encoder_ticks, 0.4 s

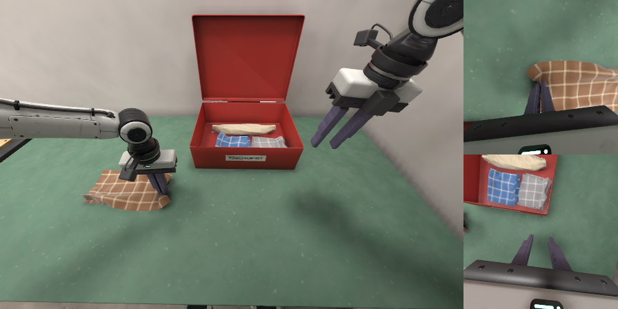R joints 111 55 -92 108 103 -91 -126, 456 -234 1013, 15 11 -98, 0 -99 -11, 40. L joints 107 42 -123 107 95 -69 68, 438 228 814, -1 6 -100, -13 99 7, 4. Torso joints 310. Base. Head 0 46. Camera 150 -1 1281, 70 0 -72, 0 -100 0
3313,2679,1002,3272,3223,1010,612,40,3261,2529,644,3261,3123,1263,2817,4,310,0,0,2048,2049,2569

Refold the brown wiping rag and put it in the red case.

3314,2678,1002,3272,3223,1010,612,40,3262,2531,647,3258,3132,1256,2803,0,310,0,0,2048,2049,2569
